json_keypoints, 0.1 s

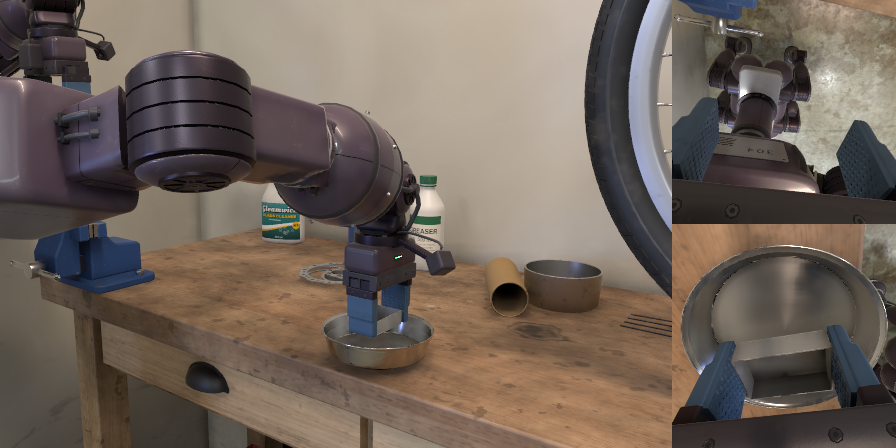R 599 -558 56, -1 0 -100, -100 0 1, 64. L 456 -53 324, 0 0 -100, 0 -100 0, 94. Camera -69 -1002 335, 78 60 -19, 61 -79 0
{"right": {"points": [600.0, -557.9, 176.0, 640.7, -557.6, 55.7, 557.2, -557.5, 56.4]}, "left": {"points": [455.9, -53.2, 444.4, 455.9, -110.3, 324.4, 455.9, 3.7, 324.4]}}

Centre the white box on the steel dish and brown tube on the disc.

{"right": {"points": [602.2, -557.8, 158.5, 641.5, -557.5, 38.2, 560.9, -557.4, 38.8]}, "left": {"points": [456.3, -53.5, 444.2, 456.2, -110.5, 324.2, 456.3, 3.5, 324.2]}}
